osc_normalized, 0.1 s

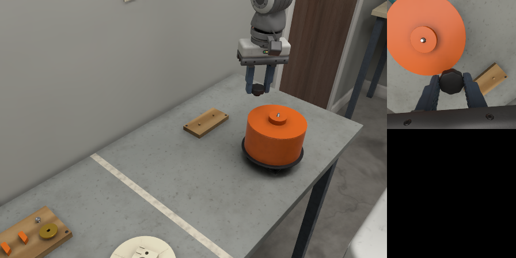R 519 -59 187, 1 0 -100, 64 77 1, 34. Base. Camera 126 614 632, 53 -59 -60, -74 -68 1

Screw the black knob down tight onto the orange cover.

[-0.108, 0.009, 0.006, -0.001, -0.006, 0.122, 0.56, 0.000, 0.000, 0.000]
